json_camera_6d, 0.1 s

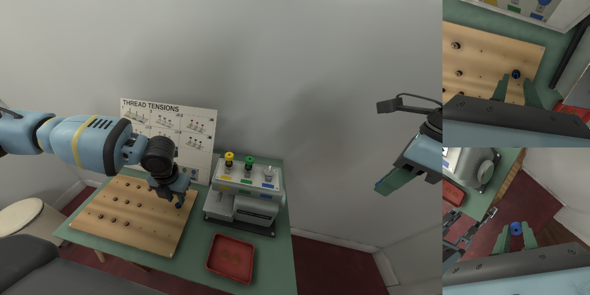R 334 75 297, 0 74 67, 82 -38 43, 25. L -152 174 496, 0 75 66, 97 15 -17, 31. Base. Head 13 41. Camera 504, 0 -75 -66
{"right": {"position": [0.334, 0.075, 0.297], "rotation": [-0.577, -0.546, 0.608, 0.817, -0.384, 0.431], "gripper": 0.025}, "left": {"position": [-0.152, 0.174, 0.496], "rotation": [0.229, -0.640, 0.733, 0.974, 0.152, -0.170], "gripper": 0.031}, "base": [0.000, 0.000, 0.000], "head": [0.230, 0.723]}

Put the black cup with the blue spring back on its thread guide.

{"right": {"position": [0.334, 0.075, 0.297], "rotation": [-0.577, -0.546, 0.608, 0.817, -0.384, 0.431], "gripper": 0.018}, "left": {"position": [-0.152, 0.180, 0.502], "rotation": [0.228, -0.640, 0.733, 0.974, 0.154, -0.169], "gripper": 0.031}, "base": [0.000, 0.000, 0.000], "head": [0.228, 0.723]}
